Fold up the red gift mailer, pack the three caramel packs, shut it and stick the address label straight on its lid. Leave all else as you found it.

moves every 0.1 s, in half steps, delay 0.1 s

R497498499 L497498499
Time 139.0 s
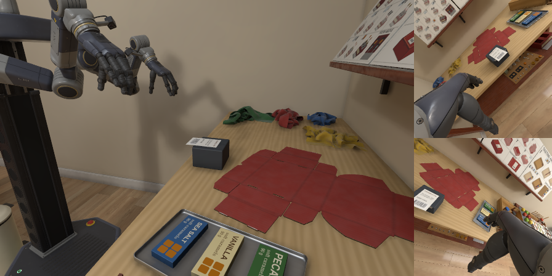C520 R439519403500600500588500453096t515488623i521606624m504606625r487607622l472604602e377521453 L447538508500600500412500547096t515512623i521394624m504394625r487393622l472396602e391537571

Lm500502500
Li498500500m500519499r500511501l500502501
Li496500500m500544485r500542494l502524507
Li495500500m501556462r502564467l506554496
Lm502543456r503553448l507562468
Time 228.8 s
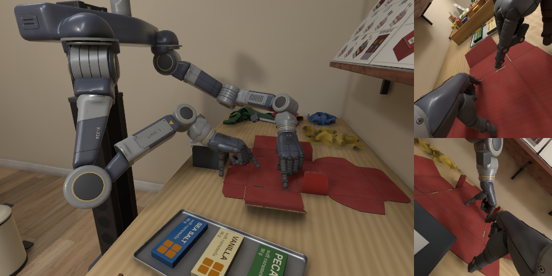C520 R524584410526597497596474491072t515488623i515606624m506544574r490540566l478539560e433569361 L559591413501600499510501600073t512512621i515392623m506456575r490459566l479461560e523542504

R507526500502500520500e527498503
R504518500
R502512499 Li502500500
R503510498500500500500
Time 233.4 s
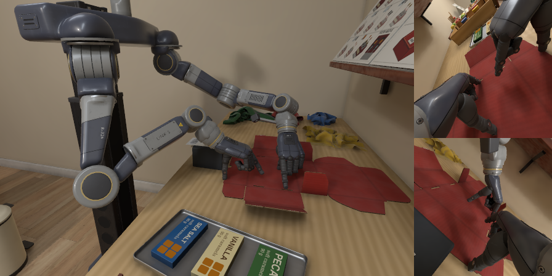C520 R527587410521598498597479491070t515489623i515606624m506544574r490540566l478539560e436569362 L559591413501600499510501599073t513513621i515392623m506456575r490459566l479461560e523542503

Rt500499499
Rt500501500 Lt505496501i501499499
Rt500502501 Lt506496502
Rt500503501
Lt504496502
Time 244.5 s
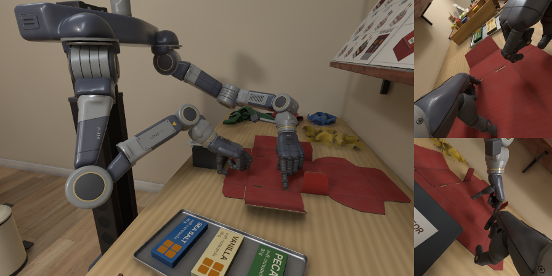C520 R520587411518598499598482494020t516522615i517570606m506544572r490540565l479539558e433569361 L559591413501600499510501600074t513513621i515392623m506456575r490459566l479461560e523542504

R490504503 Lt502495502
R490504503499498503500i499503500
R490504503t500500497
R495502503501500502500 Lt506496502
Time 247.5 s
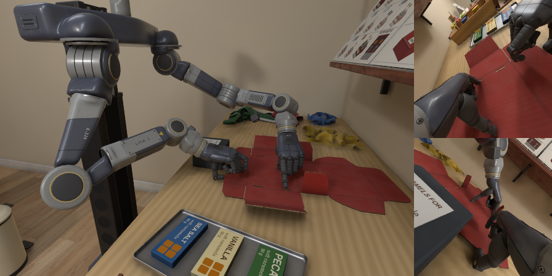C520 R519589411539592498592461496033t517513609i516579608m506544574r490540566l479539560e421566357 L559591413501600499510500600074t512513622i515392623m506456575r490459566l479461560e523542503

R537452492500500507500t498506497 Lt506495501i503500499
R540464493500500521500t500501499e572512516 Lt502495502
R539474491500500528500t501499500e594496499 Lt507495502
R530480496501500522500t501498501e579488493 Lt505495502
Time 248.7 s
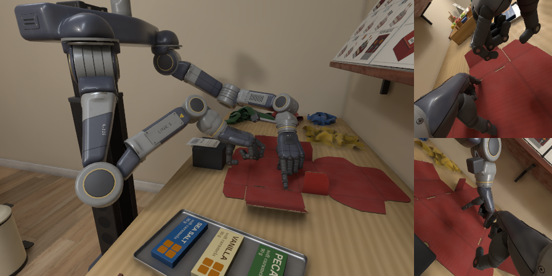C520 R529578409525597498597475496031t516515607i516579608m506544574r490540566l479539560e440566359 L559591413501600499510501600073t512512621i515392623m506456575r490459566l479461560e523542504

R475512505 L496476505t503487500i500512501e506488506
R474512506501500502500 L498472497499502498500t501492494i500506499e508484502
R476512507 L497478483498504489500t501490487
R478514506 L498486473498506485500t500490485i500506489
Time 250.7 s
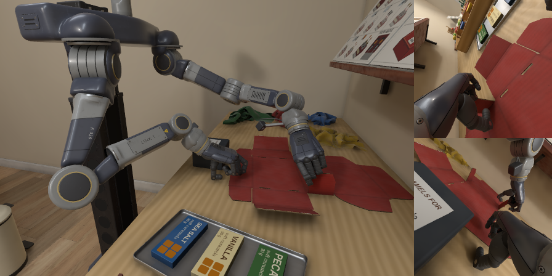C520 R517592411524597499597476497031t516515607i516579608m506544574r490540566l479539560e426566357 L571583392536593491523500597030t516484607i516421608m506456574r490460566l478461560e525535489

hold
hold
L498498504
hold
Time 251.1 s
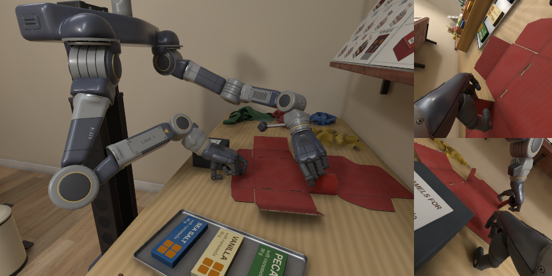C520 R517592411524597499597476497031t516515607i516579608m506544574r490540566l479539560e426566357 L572583392536593491523500597030t516484607i516421608m506456574r490460566l478461560e525535489

hold
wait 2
R497498502
hold
hold
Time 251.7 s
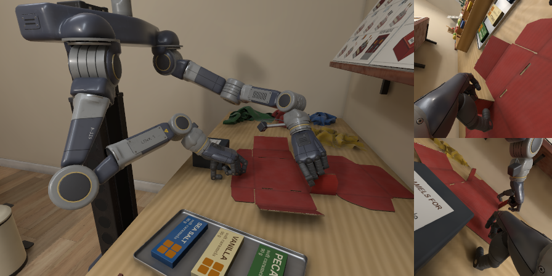C520 R517592411524597499597476497031t516515607i516579608m506544574r490540566l479539560e426566357 L572583392536593491523500597030t516484607i516421608m506456574r490460566l478461560e525535489

hold
L495490503500492500500
L490482503500484500500
L494478501
L503480498
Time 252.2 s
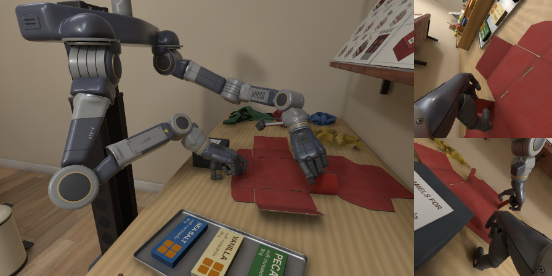C520 R517592411524597499597476497031t516515607i516579608m506544574r490540566l479539560e426566357 L571581392537593493517500599031t516484607i516421608m506456574r490460566l478461560e526534490

R498500501 L516486495
L525494492
L526498494
L522500494
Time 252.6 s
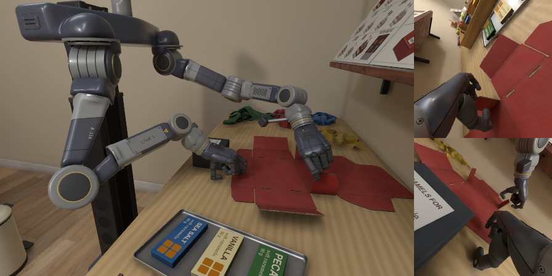C520 R517592411524597499597476497031t516515607i516579608m506544574r490540566l479539560e426566357 L574579391536593494516500599031t516484607i516421608m506456574r490460566l478461560e526532487

L512498497499498498500
hold
hold
hold
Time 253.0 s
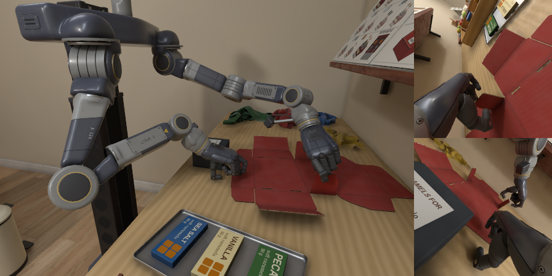C520 R517592411524597499597476497031t516515607i516579608m506544574r490540566l479539560e426566357 L578579390537593494515500599031t516484607i516421608m506456574r490460566l478461560e526531484

L497508499
L497514495
hold
hold
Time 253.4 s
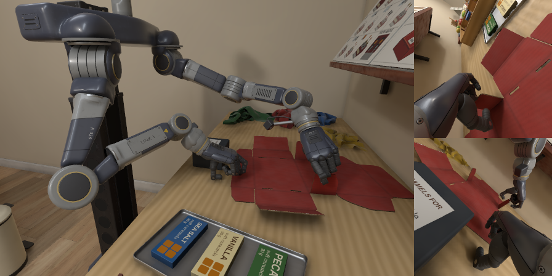C520 R517592411524597499597476497031t516515607i516579608m506544574r490540566l479539560e426566357 L577580389537593494515500599031t516484607i516421608m506456574r490460566l478461560e525532484

L497498502
hold
Lt500497499i500504500
Lt500496499i500505500
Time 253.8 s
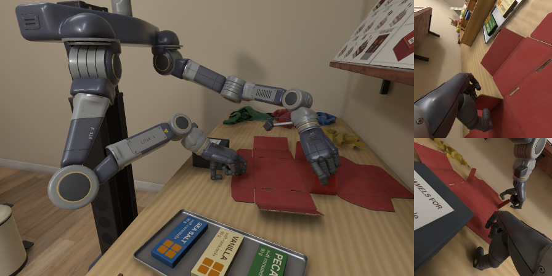C520 R517592411524597499597476497031t516515607i516579608m506544574r490540566l479539560e426566357 L577581389537593494515500599031t516484607i516421608m506456574r490460566l478461560e525532483

Lt501495499
Lt501495500i501505500
Li501505500
Li500505500
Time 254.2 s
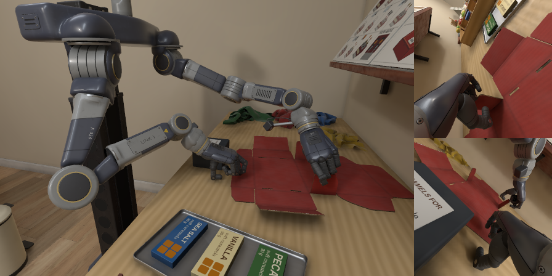C520 R517592411524597499597476497031t516515607i516579608m506544574r490540566l479539560e426566357 L577581389537593494515500599023t517479606i516427608m506456574r490460566l478461560e525532483

Li500505500
Lt500499500i500505500
Lt500497500i500505500
Lt500496500i500505500
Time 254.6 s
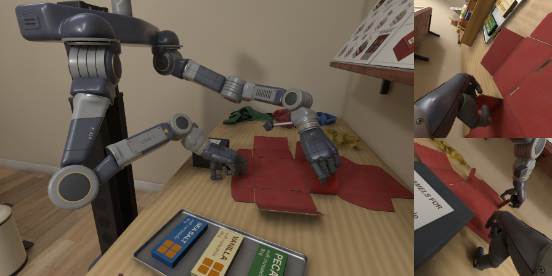C520 R517592411524597499597476497031t516515607i516579608m506544574r490540566l479539560e426566357 L577581389537593494515500599017t517477606i517433608m506456574r490460566l478461560e525532483

Lt501496500i501505500
Lt501496500i501505500
Lt501496500i501505500
Li500505500
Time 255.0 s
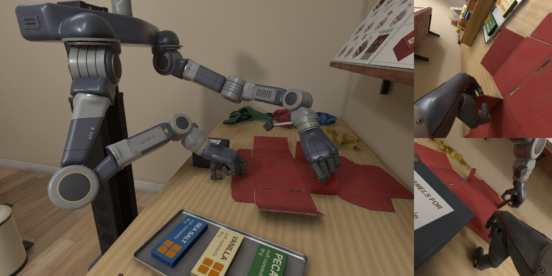C520 R517592411524597499597476497031t516515607i516579608m506544574r490540566l479539560e426566357 L577581389537593494515500599010t518472607i518439608m506456574r490460566l478461560e525532483

Lt500496500i500505500
Lt499496500i500505500
Lt500496500i501505500
Lt500496500i501505500
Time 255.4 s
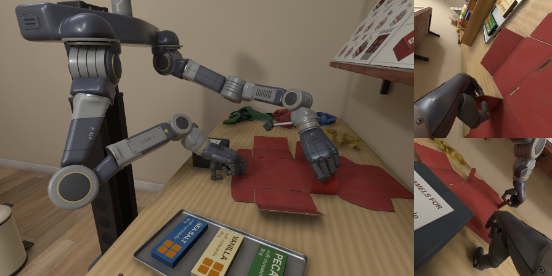C520 R517592411524597499597476497031t516515607i516579608m506544574r490540566l479539560e426566357 L577581389537593494515500599003t518468607i519444608m506456574r490460566l478461560e525532483

Lt500496500
hold
Lt500501499i500501499
Lt501497497i501505496m500500499r500500499l501500499
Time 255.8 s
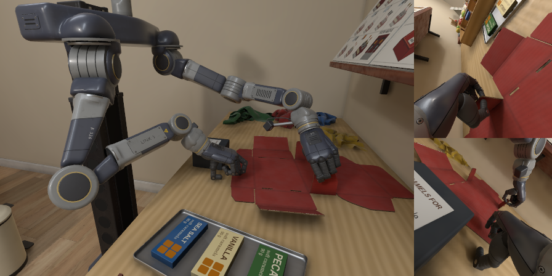C520 R517592411524597499597476497031t516515607i516579608m506544574r490540566l479539560e426566357 L577581389537593494515500599000t517464607i519448609m506456574r490460566l478461560e525532483

Lt501492494i502510493m500500497r500500497l501500497
L499492503t501488493i502511492
L499484505t501489494i502510493m500500497r500500497l501500497
L495478507500502500500t501488494i502511493m500500497r500500497l501500497
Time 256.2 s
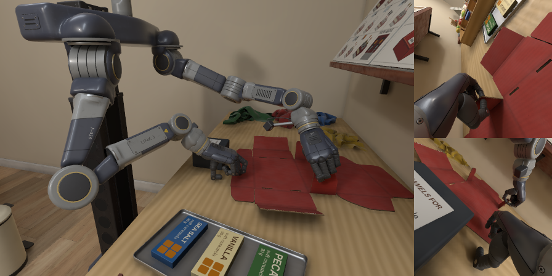C520 R517592411524597499597476497031t516515607i516579608m506544574r490540566l479539560e426566357 L577580389537593494515500599000t518464606i519450607m506456572r490460564l479461558e525532484

L491476508500504500500m500500497
L484476509500506500500m500500497r500500497l500500498
L482480508500508500500m500500497r500500497l500500498
L481486507500508500500e504494511
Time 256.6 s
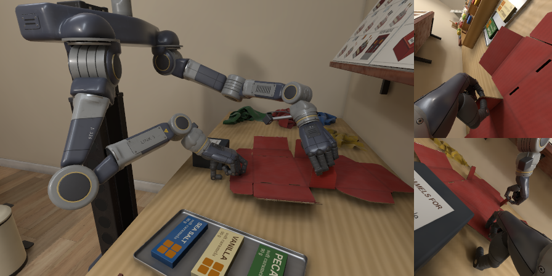C520 R517592411524597499597476497031t516515607i516578608m506544574r490540566l479539560e426566357 L576576390537593493518500598000t518464606i520450608m506456568r491460561l479461555e526531486

L480492505500508500500m500500497r500499497l500499498
hold
L495498503m500500497r499499498
hold
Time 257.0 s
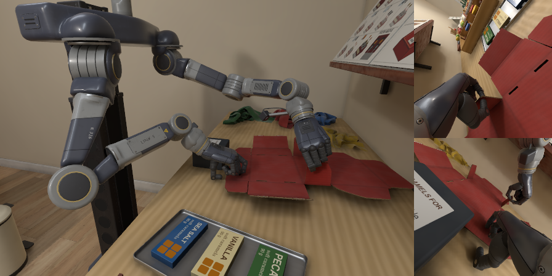C520 R517592411524597499597476497031t516515607i516578607m506544574r490540566l479539560e426566357 L572574391537593491523500597000t518464606i520450608m506456565r491459558l479460552e527530488

Lm500499498r499499499l500499499
R498498501499500498500
R500496500498502489500
R502494499499502478500 Lr500498499l500499499
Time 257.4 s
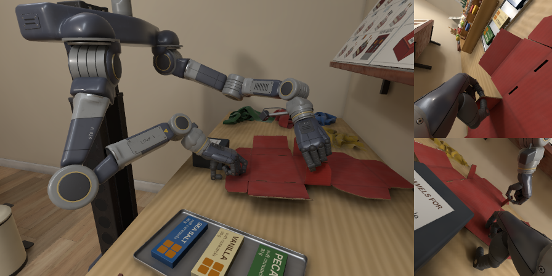C520 R517592411524597499597476497031t516515607i516578607m506544574r490540566l479539560e426566357 L572574391537593491523500597000t518464606i520450608m506455563r490458557l478459551e527530488

R500494500499500475500
R500496500499500478500
R500498500499500487500
hold
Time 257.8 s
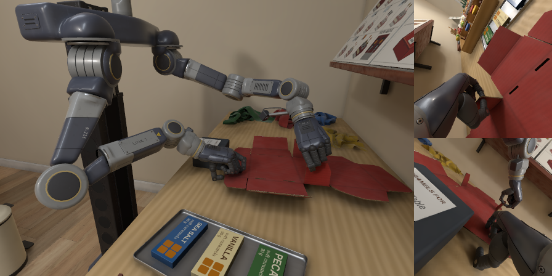C520 R518591411540592498591460496031t516515607i516578607m506544574r490540566l479539560e420564355 L572574391536593491523500597000t518464606i520450608m506455563r490457556l478458551e527530488

hold
R509500499 L498500501
R520500498 L497502499
R525500495 L497504499
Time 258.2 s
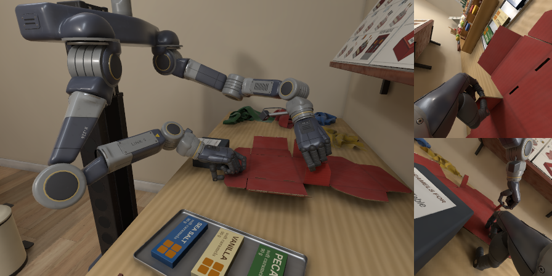C520 R519590411541591498591458496031t516515607i516578607m506544574r490540566l479539560e420564355 L572574391536593491523500597000t518464606i520450608m506455563r490457556l478458551e527530488

R523500496 L497506499
R514500496 L496512498
L498518497
Rt500501500 L497520495
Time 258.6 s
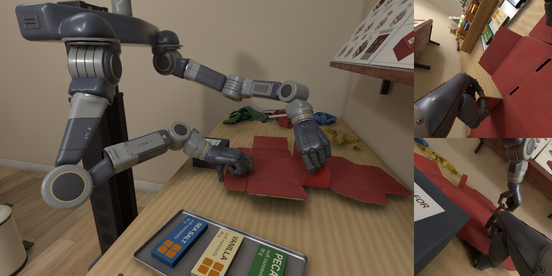C520 R524591410541591498591459496031t516515607i516578607m506544574r490540566l479539560e423566357 L572576390536593491523500597000t518464606i520450608m506455563r490457556l478458551e526531488

L495520496
L497514499
hold
hold
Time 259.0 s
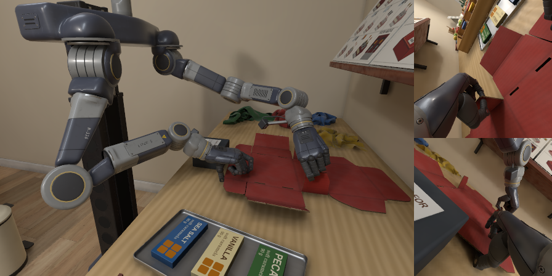C520 R524591409541591498591459496030t516516607i516578607m506544574r490540566l479539560e422566357 L572580389536593491523500597000t518463606i520450608m506455563r490457556l478458551e525533486

Rt499500500 L498498501
Lt501491495i501509494
Lt500497498i500503498
L498496501t500501500i500499500
Lt500502500i500498500
Lt500504501i500496501
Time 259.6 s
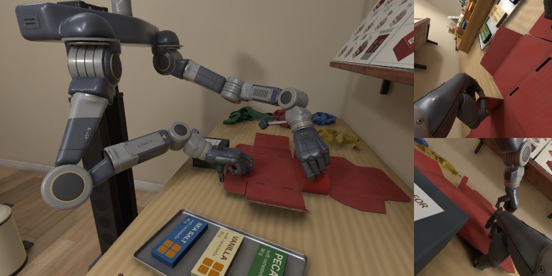C520 R524590409541591498591459496030t516516607i516578607m506544574r490540566l479539560e422566357 L572580389536593491523500597000t518464606i520449608m506455563r490457556l478458551e525533486

Lt500505501i500496500
Lt499511500i498485500m500501505r500502504l500502504
Lt498516502i497479500m500501506r500501503l500501503
Lt497517508i496474507m500500506r500502507l501502506
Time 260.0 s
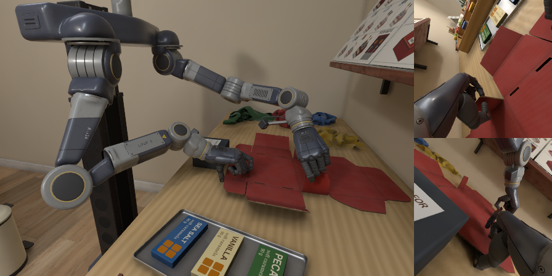C520 R524590409541591498591459496030t516516607i516578607m506544574r490540566l479539560e422566357 L572580389536593491523500597010t517473607i519439608m506456565r490458558l478459552e525533486

Lt498519515i497474517m500500506r500501504
Rt500500499 Lt499527515i498473516m500500506l500500503
Lt501524509i500481508r500500502l500500502
Lt500514502r500500502l500500502
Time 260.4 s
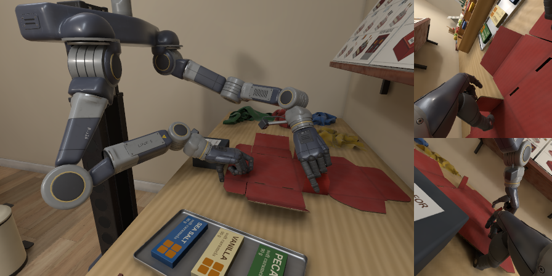C520 R524591409541591498591459496030t516516607i516578607m506544574r490540566l479539560e422566357 L572580389536593491523500597056t515501624i515403626m506456573r490459562l478460557e525533486

Li500498499r500500502l501501502
Lr500500502
Rt499499500 L497498502
L497496502i500496499r500501501
L495496503
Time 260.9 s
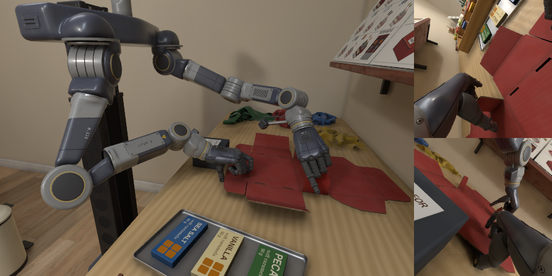C520 R524591409541591498591458496030t516516607i516578607m506544574r490540566l479539560e422566357 L572580389536593491523500597065t515509624i515402626m506456574r490459565l479461559e525533486

L491492505
L477484509
L468478512
L476482526500496504500
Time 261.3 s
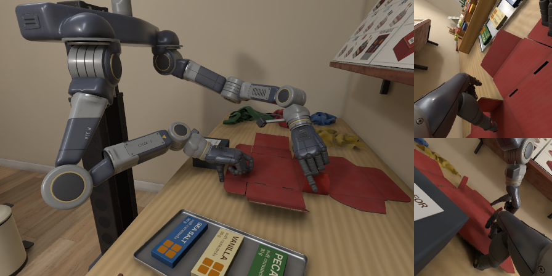C520 R524591409541591498591458496031t515515607i516578607m506544574r490540566l479539560e422566357 L569578390537593491523500597067t515509624i515398625m506456574r490460566l479461559e526533489

L491492540502492511500e506498534
L497496546501490513500
Rt501500500 L497496546501488513500
L497496546501488513500
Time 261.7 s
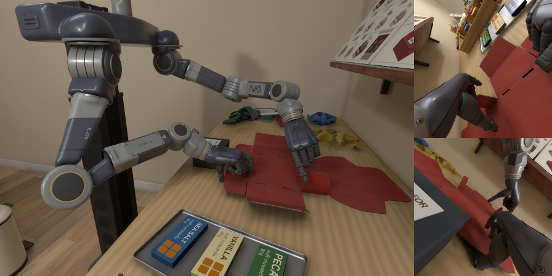C520 R524591409541591498591458496031t515515607i516578607m506544574r490540566l479539560e422566357 L566576397531595493518501598067t515509624i515398625m506456574r490460566l479461559e527534496

L499496547503490512500
L499498547502490511500
L497498546500490512500
L497496546501490513500
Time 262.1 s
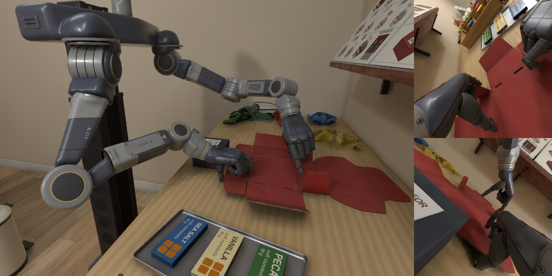C520 R524591409541591498591458496031t516515607i516578607m506544574r490540566l479539560e422566356 L566576408523597496509502600067t515509624i515398625m506456574r490460566l479461559e526536504

L498496545501488513500e498500532
L498496545501488513500
L497496546502490511500
L497498546502490511500
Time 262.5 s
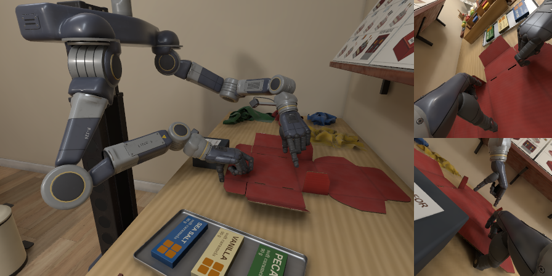C520 R524591409541591498591458496031t516515607i516578607m506544574r490540566l479539560e422566356 L565575418513599498500502600067t515509624i515398625m506456574r490460566l479461559e525537512

L498502545501490513500
Rt500501500 L498508545501490513500
L498516540502490511500
L498526529501494506500
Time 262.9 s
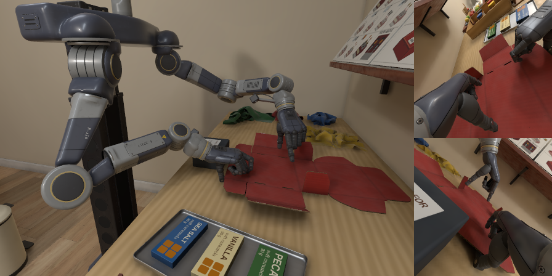C520 R524591409541591498591458497031t516515607i516578607m506544574r490540566l479539560e423566356 L564576428504600499492501600067t515509624i515398625m506456574r490460566l479461559e523539518

L498536517500496504500e492512509
L498542508
L499542503
Rt501500499 L498526501
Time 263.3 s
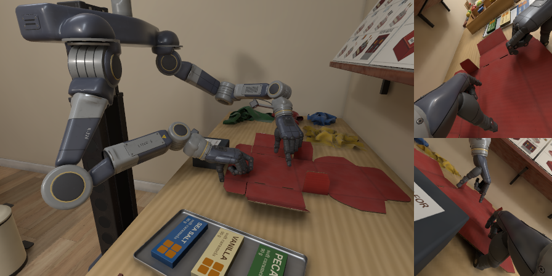C520 R524591410541591498591459496030t516516607i516578607m506544574r490540566l479539560e423566356 L564584432500600500488500599067t515509624i515398625m506456574r490460566l479461559e520542521

hold
hold
hold
Rt500499500
hold
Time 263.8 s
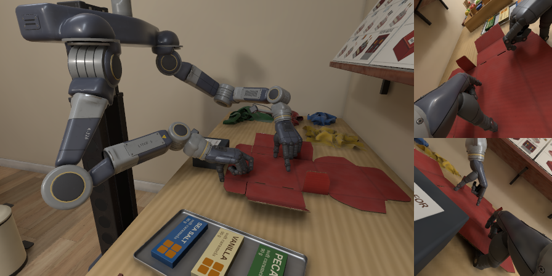C520 R524591410542591498591458496030t516516607i516578607m506544574r490540566l479539560e423566356 L564587432500600500488500599067t515509624i515398625m506456574r490460566l479461559e519544521

L499498498
Rt500499500
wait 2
Rt500499500 L497508506
L494518510
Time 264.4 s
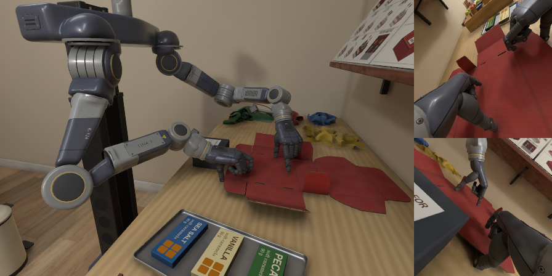C520 R524591410542591498591458496030t516515607i516578607m506544574r490540566l479539560e423566356 L564587432500600500488500599067t515509624i515398625m506456574r490460566l479461559e519544521

L494522506
L497526502
R499498505501500502500 L498528501
R499494510500500504500 L499530503
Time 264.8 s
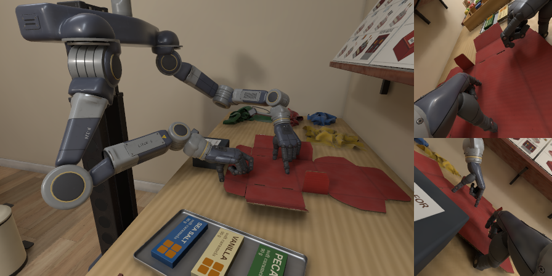C520 R524591410542591498591458496031t516515608i516578607m506544574r490540566l479539560e423566357 L564590433500600499488501599068t514510624i515398625m506456574r490460566l479461559e518546521

R505484513500500504500 L499530505t501498501
R509476516501500506500t500501499 Lt501497501
R506482510 Lt501496501
R503490505499500503500t500502498 L499530505t501497501i500501501
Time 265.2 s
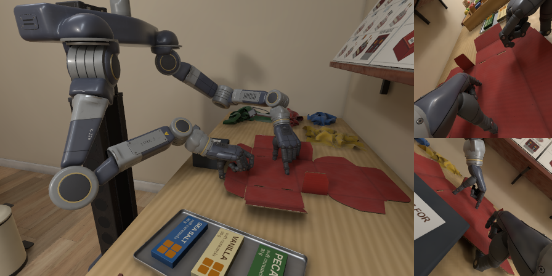C520 R524588412538592498592462496032t515513608i516578607m506544574r490540566l479539560e426568359 L564590433501600499489501599069t514511623i515399625m506456574r490460566l479461559e518546521

Rt501503498 Lt501490503i500508502m500500499r500500499l500500499
Lt501486504i500512503m500500497r500500497l501500497
Lt501489503i501509502
Lt501490503i501507502m500500497r500500497
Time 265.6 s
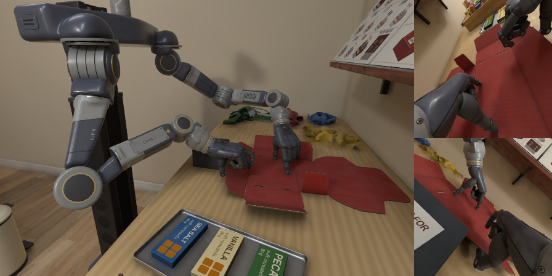C520 R525587412537593498593463496031t515515607i516578607m506544574r490540566l479539560e427568360 L564590433501600499489501599068t514511623i515399625m506456573r490460565l479461558e518546521

R504494502 Lt501493502i501504501m500500497r500500497l500500498
R515480505500502500500 Lt501494502i500502501m500500497
R526466508500504500500 Li500501500r500499498l500499499
R538460501 Lt501490502i500505501l500499499
